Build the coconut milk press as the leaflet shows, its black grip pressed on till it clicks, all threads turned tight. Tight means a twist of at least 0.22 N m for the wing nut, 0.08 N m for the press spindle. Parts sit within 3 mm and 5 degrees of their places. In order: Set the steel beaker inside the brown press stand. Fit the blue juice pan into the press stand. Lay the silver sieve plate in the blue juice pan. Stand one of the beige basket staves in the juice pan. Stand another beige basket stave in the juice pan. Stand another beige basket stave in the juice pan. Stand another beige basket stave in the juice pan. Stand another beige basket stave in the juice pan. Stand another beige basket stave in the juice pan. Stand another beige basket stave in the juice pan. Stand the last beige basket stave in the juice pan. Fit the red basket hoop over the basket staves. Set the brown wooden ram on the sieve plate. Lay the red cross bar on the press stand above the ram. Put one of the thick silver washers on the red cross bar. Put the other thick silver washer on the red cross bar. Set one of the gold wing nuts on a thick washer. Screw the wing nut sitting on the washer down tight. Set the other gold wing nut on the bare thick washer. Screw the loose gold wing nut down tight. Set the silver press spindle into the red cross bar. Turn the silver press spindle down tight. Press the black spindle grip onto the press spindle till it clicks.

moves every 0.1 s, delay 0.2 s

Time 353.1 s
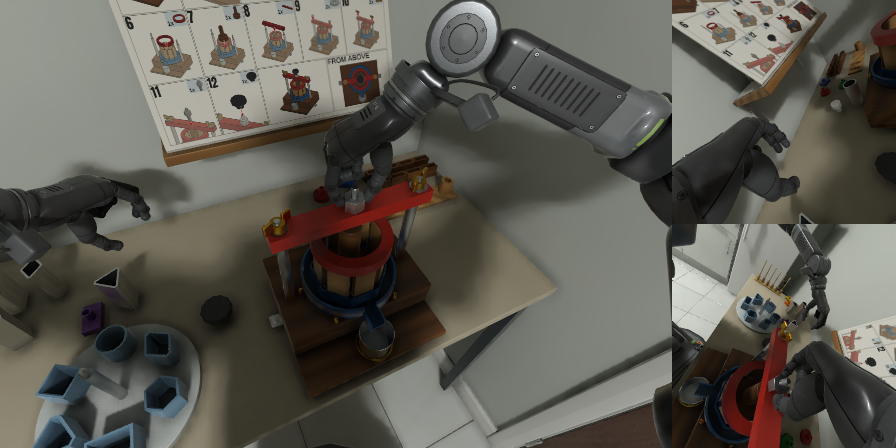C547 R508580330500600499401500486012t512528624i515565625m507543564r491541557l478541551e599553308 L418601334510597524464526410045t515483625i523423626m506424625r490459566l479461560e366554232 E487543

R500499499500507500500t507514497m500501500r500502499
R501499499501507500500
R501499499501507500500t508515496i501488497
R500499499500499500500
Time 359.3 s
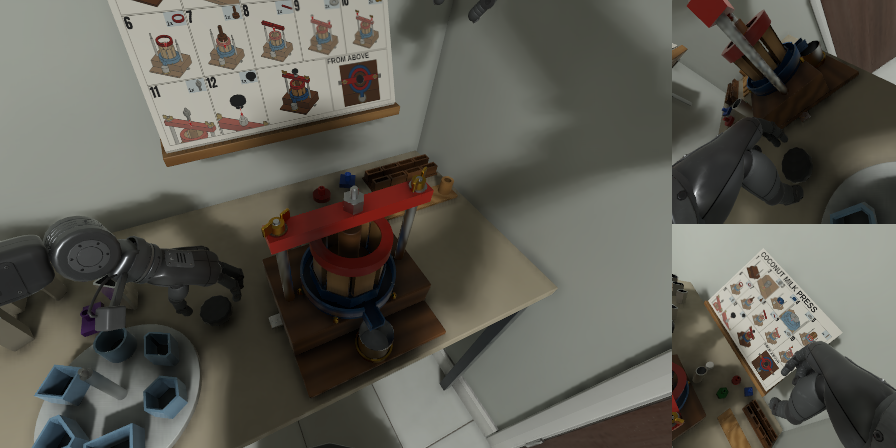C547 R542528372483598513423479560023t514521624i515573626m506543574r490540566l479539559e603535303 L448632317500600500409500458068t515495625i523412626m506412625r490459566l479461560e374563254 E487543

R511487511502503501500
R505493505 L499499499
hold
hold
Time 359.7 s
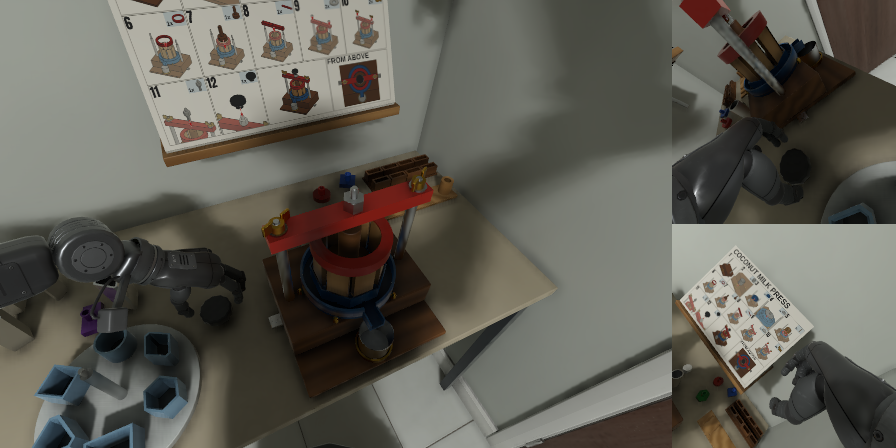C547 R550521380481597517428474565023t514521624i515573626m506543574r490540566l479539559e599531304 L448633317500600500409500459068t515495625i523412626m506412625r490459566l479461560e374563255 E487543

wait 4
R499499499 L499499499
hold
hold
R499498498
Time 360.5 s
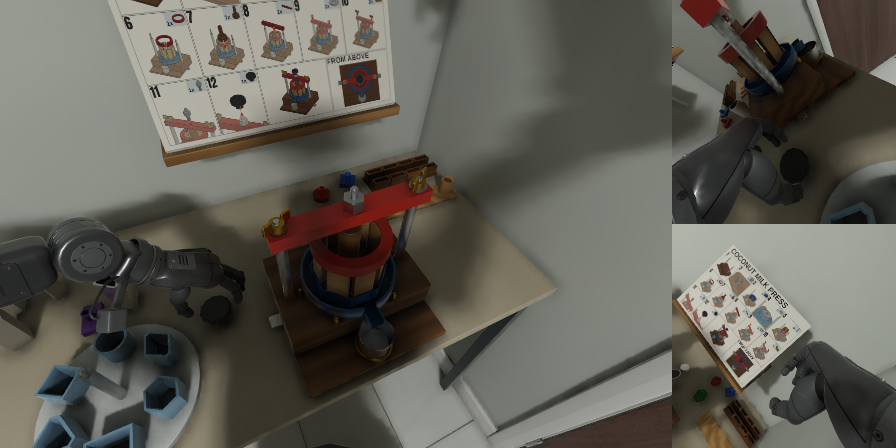C547 R551521381481597517429474565023t514521624i515573626m506543574r490540566l479539559e599530304 L448633317500600500409500459068t515495625i523412626m506412625r490459566l479461560e374563255 E487543

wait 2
L500505499
L500511499
L500514499
L500511499
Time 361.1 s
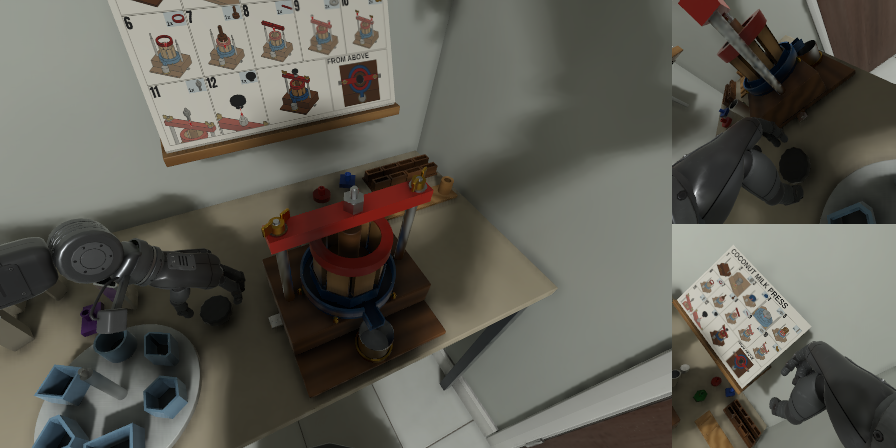C547 R550520381481597517429474565023t514521624i515573626m506543574r490540566l479539559e599530304 L448634317500600500409500459068t515495625i523412626m506412625r490459566l479461560e374563255 E487543

L500507499
hold
hold
Lt500498500i500501500m500503500
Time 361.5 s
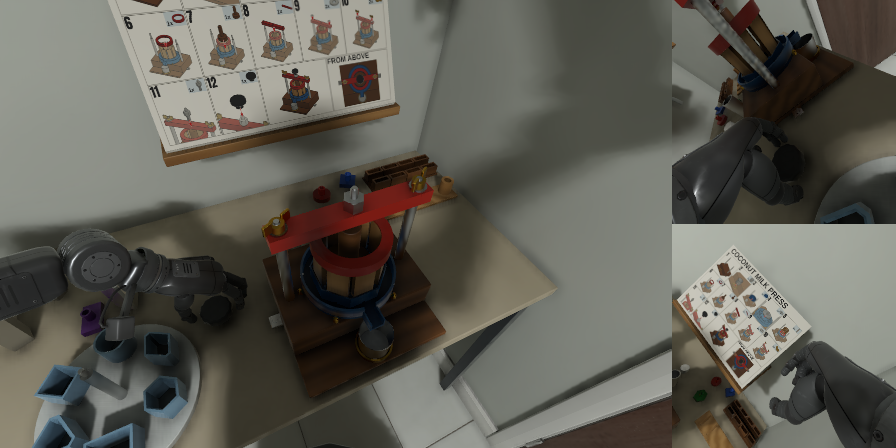C547 R550520381481597517429474565023t514521624i515573626m506543574r490540566l479539559e599530304 L448638317500600500409500459068t515495625i523412626m506412625r490459566l479461560e375566255 E487543

Lt500492500i500507500m500508500
Lt500489500i500510500m500512500
Lt500489500i500510500m500512500
Lt500491500i500504500m500505500
Lt500501500i500501500m500501500
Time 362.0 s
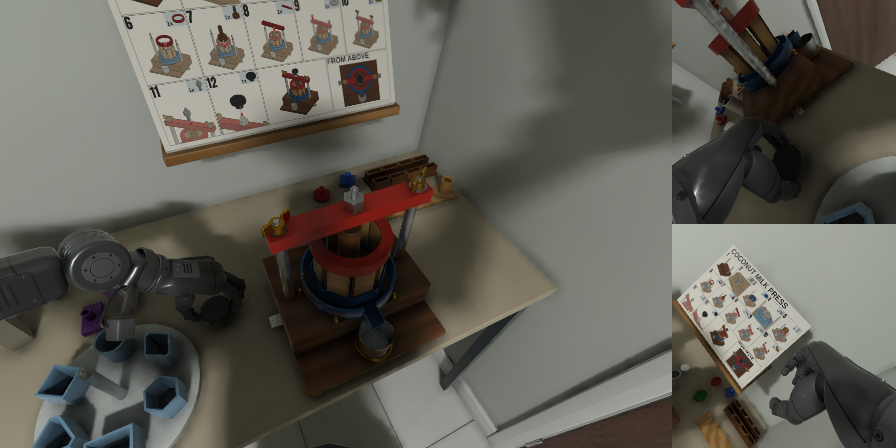C547 R550520381481597517429474565023t514521624i515573626m506543574r490540566l479539559e599530304 L448638317500600500409500459052t515487625i523420626m506421625r490459566l479461560e375566255 E487543

Lt501490499i500505499m500505499r500500499l500500499
Lt502479496i499511498m500511497r500500497l500500497
Lt502471494i499514498m500514496l501500497
Li499513498r500500497
Lt502470493i499516497m500516496r500500497l501499497
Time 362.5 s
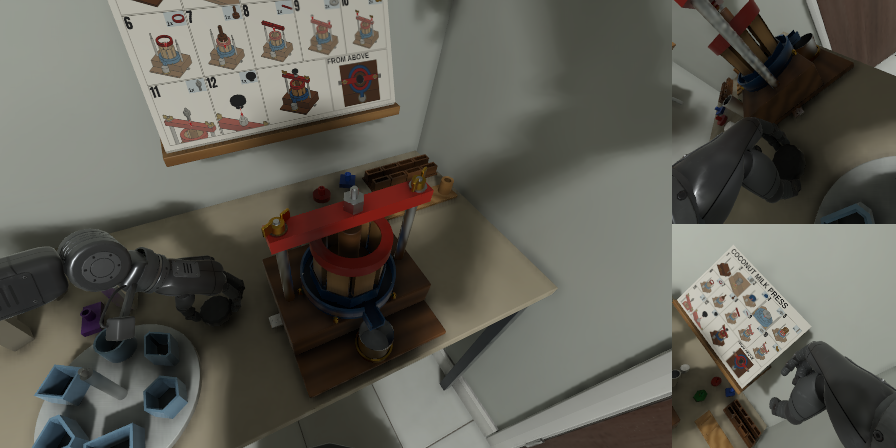C547 R550520381481597517429474565023t514521624i515573626m506543574r490540566l479539559e599530304 L448638317500600500409500459049t515486625i524422625m506422625r490459565l479461559e375566255 E487543

hold
Lr500500497
Li498516497r500500497l500500498
L499495499
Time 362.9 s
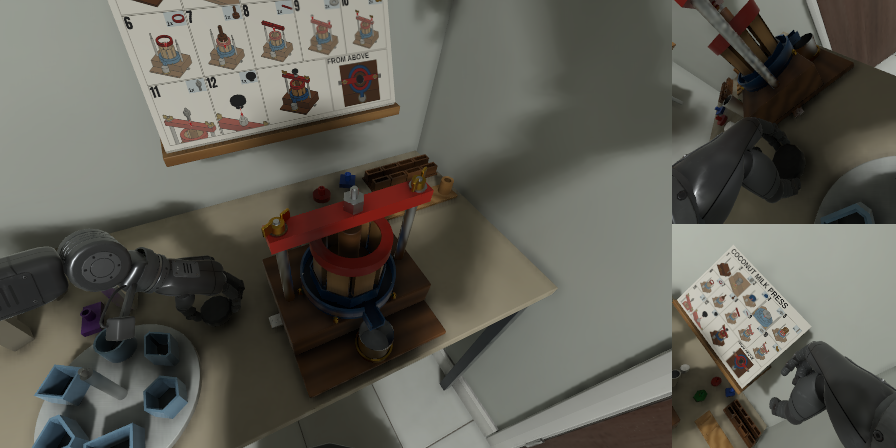C547 R550520381481597517429474565023t514521624i515573626m506543574r490540566l479539559e599530304 L448638317500600500409500459048t515485625i525423625m506423625r490460561l479460555e375566255 E487543

L499487499r500499497l500500498
L500476500
L502467501e498484500
L506460503r499499499l500499499e500480504
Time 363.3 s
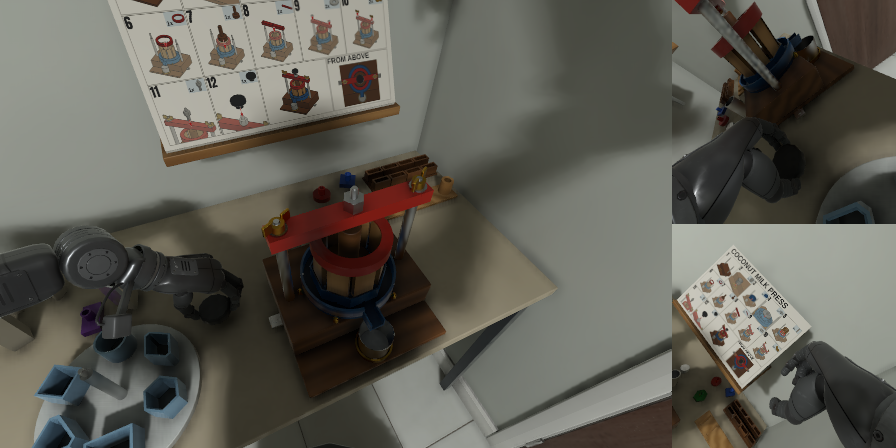C547 R550520381481597517429474565023t514521624i515573626m506543574r490540566l479539559e599530304 L447635317500600500409500459048t515485625i524423625m506423625r490459558l479460553e375565255 E487543

L513454508
L520451512
L525450516r500499499l500499499
L528452517
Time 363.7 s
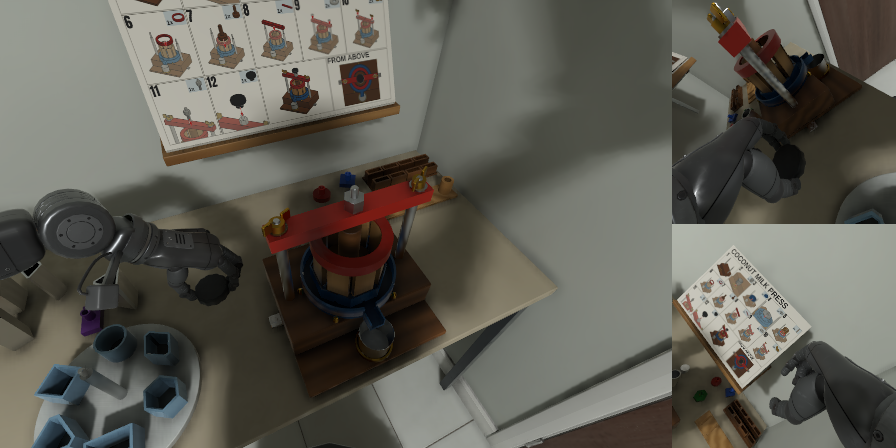C547 R550520381481597517429474565023t514521624i515573626m506543574r490540566l479539559e599530304 L451620319500600500409500459047t515485625i524423625m506423625r490458557l478459552e375558256 E487543

L530453518e521477527
L531453517e524474527
L532454516
L533455513
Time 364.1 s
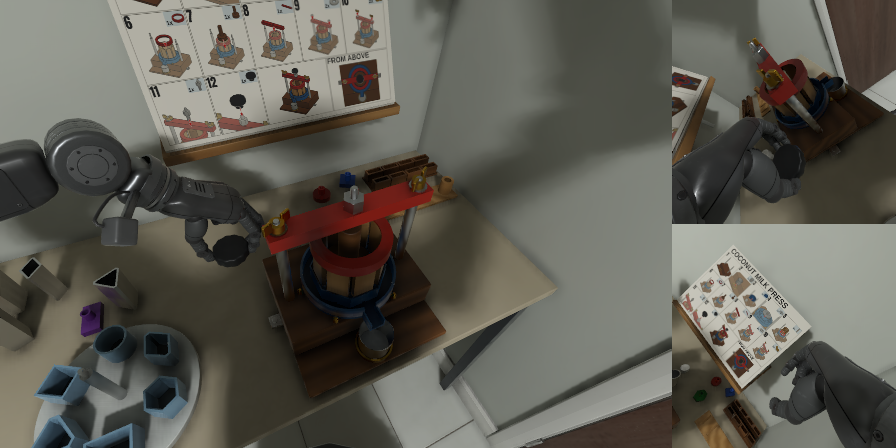C547 R550521381481597517429474565023t514521624i515573626m506543574r490540566l479539559e599531304 L462601327500600500409500459047t515485625i524423625m506423625r490457556l478458551e381551265 E487543

L535456511
L536457508
L538458505e531473519
L540459501
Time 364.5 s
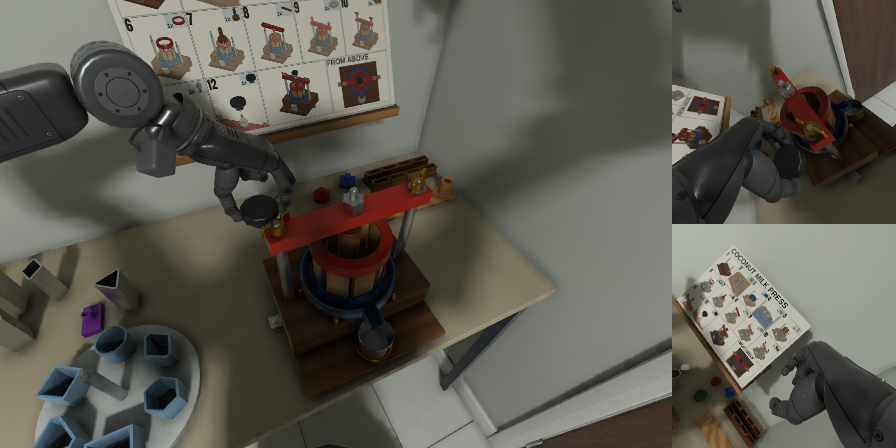C547 R550521381481597517429474565023t514521624i515573626m506543574r490540566l479539559e599531304 L475584332500600500409500459047t515485625i524423625m506423625r490457556l478458551e391542275 E487543

L542462497
L543466494
L542471492500500500500
L537480492e529483508
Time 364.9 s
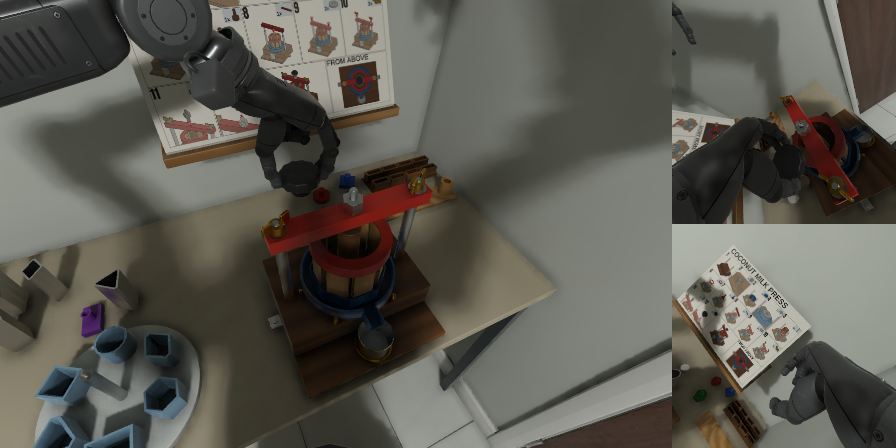C547 R550521381481597517429474565023t514521624i515573626m506543574r490540566l479539559e599531304 L492569333500600500409500459047t515485625i524423625m506423625r490457556l478458551e403532281 E487543

L530488493e525486506
L520498495
L510505496
L503508498
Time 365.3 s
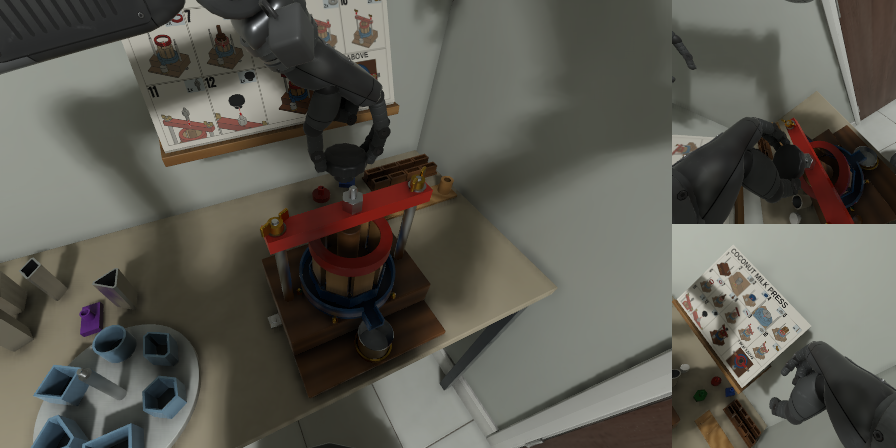C547 R550520381481597517429474565023t514521624i515573626m506543574r490540566l479539559e598530304 L505562330499600499409499459047t515485625i524423625m506423625r490457556l478458551e414524284 E487543

hold
L499501499
hold
L499499498
